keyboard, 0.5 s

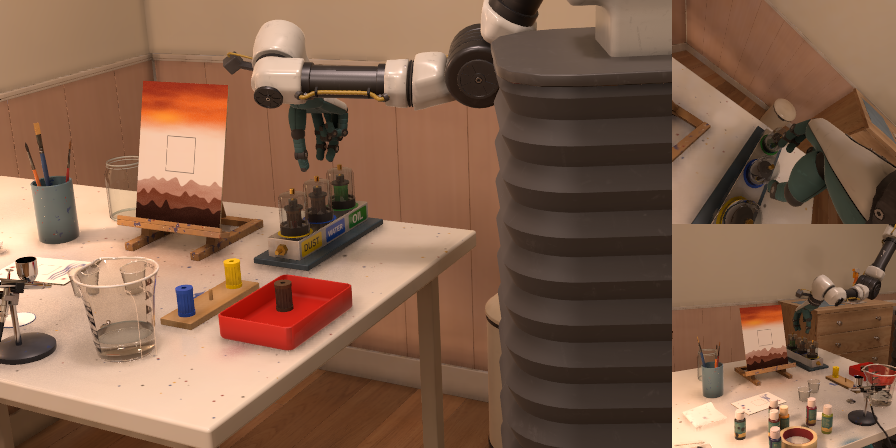R -64 458 1775, 0 100 0, 49 0 87, 51, tips 15 14 124, 24 80 125, 6 80 125, -10 40 66, -22 39 60. Base. Camera 1338, -2 31 95, 100 6 0

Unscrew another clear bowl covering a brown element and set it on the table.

> d1 f38
